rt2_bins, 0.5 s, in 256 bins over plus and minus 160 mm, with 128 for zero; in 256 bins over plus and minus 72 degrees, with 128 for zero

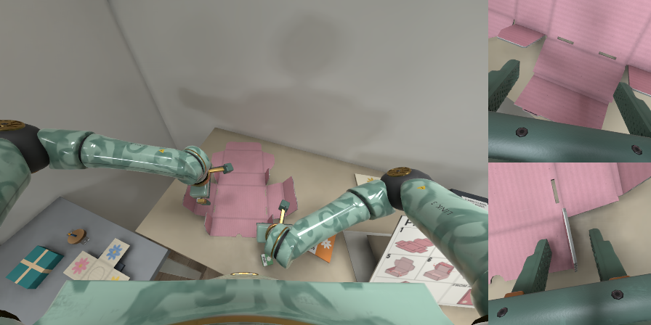R 299 -93 41, 46 -2 -89, -3 -100 0, 44. L 410 130 127, 28 0 -96, -96 -2 -27, 106. Base. Head 0 52. Camera 120 1 634, 62 0 -79, 1 -100 0

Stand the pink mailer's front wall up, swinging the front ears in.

0 125 128 127 128 127 128 154 127 128 128 128 128 125 10 128 128 128 128 128
